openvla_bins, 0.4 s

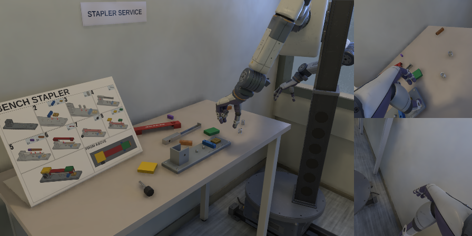R 711 -124 1961, 0 93 38, -98 -7 16, 96, tips 15 -12 123, 21 106 124, 4 106 125, -13 107 122, -28 104 102. L 204 17 1165, 0 92 38, 60 31 -74, 46, tips 15 -17 124, 24 -77 125, 6 -78 125, -10 -40 66, -21 -39 60. Base. Camera 1339, 0 -93 -38

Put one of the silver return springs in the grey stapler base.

128 128 128 128 128 128 255 128 128 128 128 128 128 128 128 128 128 128 128 128 128 128 167 97 187 128 162 141 120 128 128 128 128 128 128 128 128 128 128 128 128 128 128 128 128 128 128
